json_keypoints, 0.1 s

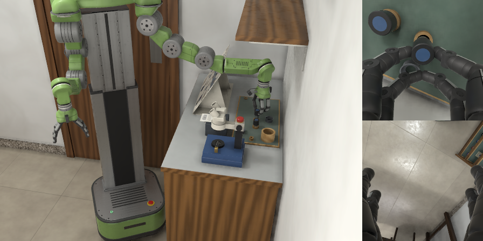R 373 -267 125, 0 0 -100, 0 100 0, 126, tips 18 -74 147, 18 74 147, -18 74 147, -18 -74 147. L 367 717 73, 1 0 -100, -100 -1 -1, 23, tips 19 19 145, 18 -20 146, -18 -5 141, -18 5 141. Base. Camera 1938 -199 1155, -81 24 -54, 29 96 -1
{"right": {"points": [372.7, -267.3, 245.4, 372.5, -340.5, 125.5, 372.5, -194.4, 125.3], "thumb": [18.4, -73.8, 146.7], "index": [18.4, 73.7, 146.7], "middle": [-18.4, 73.7, 146.7], "ring": [-18.4, -73.7, 146.7]}, "left": {"points": [365.9, 717.4, 192.9, 345.5, 717.2, 72.8, 388.1, 717.7, 73.1], "thumb": [19.0, 19.0, 145.3], "index": [18.4, -19.6, 145.8], "middle": [-18.4, -4.9, 141.0], "ring": [-18.4, 4.7, 140.9]}, "base": [0.0, 0.0, 0.000]}

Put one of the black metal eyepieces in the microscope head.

{"right": {"points": [372.4, -267.7, 245.4, 372.2, -340.7, 125.4, 372.2, -194.6, 125.4], "index": [18.4, 73.6, 146.7], "middle": [-18.4, 73.6, 146.7]}, "left": {"points": [371.3, 705.4, 239.7, 360.2, 708.8, 119.4, 388.0, 709.3, 120.1], "thumb": [18.8, -12.7, 128.6], "index": [18.4, 25.0, 118.4], "middle": [-18.4, 22.0, 123.7], "ring": [-18.4, -22.0, 123.6]}, "base": [-0.1, 0.1, 0.000]}
